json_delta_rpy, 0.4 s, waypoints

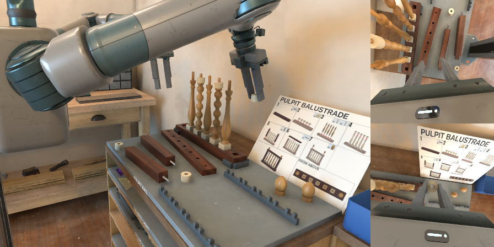R 736 -145 297, 38 0 -93, 1 -100 0, 35. L 552 213 284, 4 -25 -97, -95 -31 4, 54. Base. Camera 33 -869 497, 48 82 -30, 87 -50 3

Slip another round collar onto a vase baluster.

{"right": {"position": {"x": -19.1, "y": 114.3, "z": 84.3}, "grip": 0.17}, "left": {"position": {"x": -112.3, "y": 26.3, "z": -102.1}, "rotation": {"roll": -4.6, "pitch": -1.8, "yaw": -28.1}}, "base": {"forward": -0.1, "left": 0.1, "turn_left": 0.0}}
